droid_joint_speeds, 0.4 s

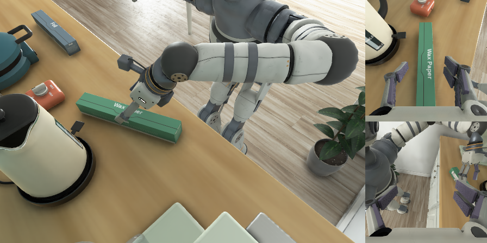R joints 146 62 104 111 -30 -76 147, 283 -100 1134, -2 79 -61, 99 11 11, 120. L joints -36 144 -111 85 131 55 -25, 527 63 990, 28 -58 -76, -91 -42 -1, 82. Torso joints 386. Camera 675 460 1449, -36 -47 -81, -74 67 -6

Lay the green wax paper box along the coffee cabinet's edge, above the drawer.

[0.00, 0.00, 0.00, 0.00, 0.00, 0.00, 0.00, 0.00, -0.20, 0.08, -0.02, 0.01, -0.09, -0.20, -0.01, 0.65, 0.000]
